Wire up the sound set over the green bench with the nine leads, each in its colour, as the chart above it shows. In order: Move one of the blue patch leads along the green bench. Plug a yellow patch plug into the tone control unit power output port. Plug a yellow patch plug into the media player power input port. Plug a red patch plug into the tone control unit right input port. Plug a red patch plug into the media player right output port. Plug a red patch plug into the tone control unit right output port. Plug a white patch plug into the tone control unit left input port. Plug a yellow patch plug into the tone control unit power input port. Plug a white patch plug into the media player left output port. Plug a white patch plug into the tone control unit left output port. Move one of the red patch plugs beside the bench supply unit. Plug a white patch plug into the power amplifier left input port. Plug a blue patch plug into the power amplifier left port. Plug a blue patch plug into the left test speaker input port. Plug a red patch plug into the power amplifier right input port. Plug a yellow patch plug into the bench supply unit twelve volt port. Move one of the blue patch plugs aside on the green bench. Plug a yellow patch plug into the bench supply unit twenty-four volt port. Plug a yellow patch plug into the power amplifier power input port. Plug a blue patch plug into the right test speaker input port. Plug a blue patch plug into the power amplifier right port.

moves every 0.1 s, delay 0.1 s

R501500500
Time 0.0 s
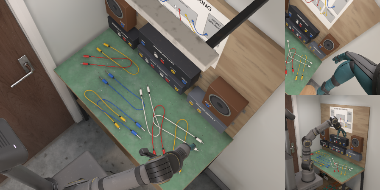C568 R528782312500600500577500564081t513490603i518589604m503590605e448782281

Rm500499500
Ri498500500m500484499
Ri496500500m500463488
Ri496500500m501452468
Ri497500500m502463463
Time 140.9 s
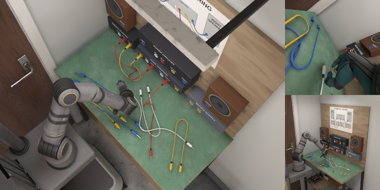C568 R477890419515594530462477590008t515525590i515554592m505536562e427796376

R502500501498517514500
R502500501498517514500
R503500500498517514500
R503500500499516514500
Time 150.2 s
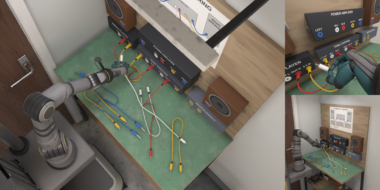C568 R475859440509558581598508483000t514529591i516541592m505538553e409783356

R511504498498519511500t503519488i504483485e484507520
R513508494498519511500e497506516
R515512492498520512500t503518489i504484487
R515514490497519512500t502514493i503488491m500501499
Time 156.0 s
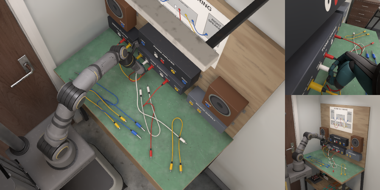C568 R498871442517581557555540427000t513529591i516542592m505538553e434796372

hold
hold
hold
Rt504520487
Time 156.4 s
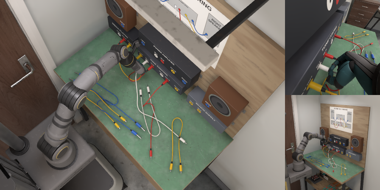C568 R498871441515582556554540426000t513529591i516541592m505538553e434796372

Rt504517490i504485487m500500501
Rt502508495i501497495m500500503
Rt501498500i499509499m500499508
Rt501494501i498513500m500499505
Rt501493501i498514500
Rt500495500i498512501m500500502
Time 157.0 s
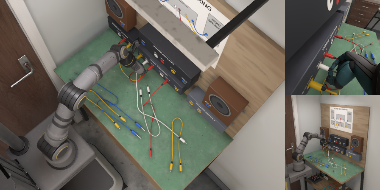C568 R498871442515581556555540427001t514528591i516547591m505536559e434796372

Rt500498499i498510500
Rt500500499m500500503
R502494495i499506500
R501485490
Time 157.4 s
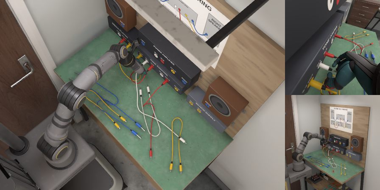C568 R497871442515581556555540427011t514523591i514556591m505536561e434796372

R504481479499499500500i499503501
R508484466497497499500
R514492454495495498500i500500501
R518500445493494497500i500496500
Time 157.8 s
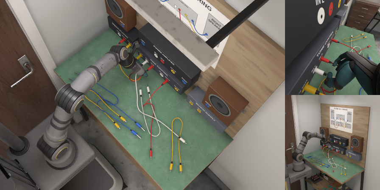C568 R498866438515582556556540427012t514524590i514560591m505536562e432793367

R520504442490492496500i501495500
R520506444487489496500
R520506447484487496500
R520506446482487496500i500499500
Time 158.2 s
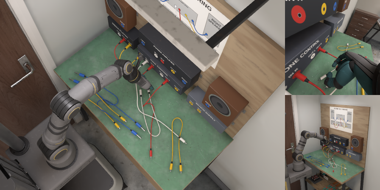C568 R505866417514587548565529429010t515524590i515556592m505536562e430788359

R519505450482487497500
R515504458481487498500
R513504465481488498500
R512504468480489499500
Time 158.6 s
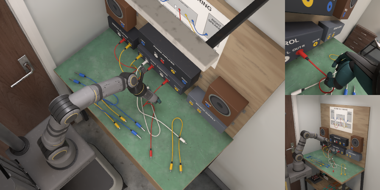C568 R511869398511595530577511437010t514524590i515555592m505536562e430787355

R513504468480489500500
R514504467479489501500
R514504466479490502500
R513504466479490503500
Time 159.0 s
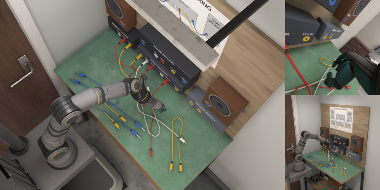C568 R516870386509599507585496447010t514524590i515555592m505536562e431788355

R513504467480491505500
R513505467480491506500
R513506466480492506500
R513507464479492507500
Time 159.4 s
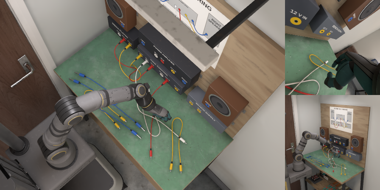C568 R520871375505599486590489458010t514524590i515555592m505536562e435789355

R514509457480493508500e512508504
R515512448480493509500e514509502
R515515442481494510500
R516516439481494510500
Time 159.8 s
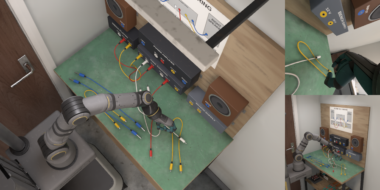C568 R525875358498591459595489471010t514524590i515555592m505536562e439792356

R515516442482495511500
R514516448483495511500
R510519459486496509500
R507523472491498505500
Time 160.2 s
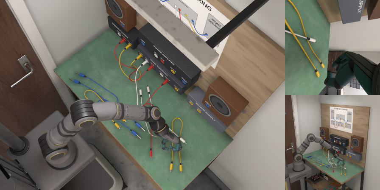C568 R530880337490579440598497479010t514524590i515555592m505536562e446797355

R504524484496499502500
R502521493
R501515498
R500509500
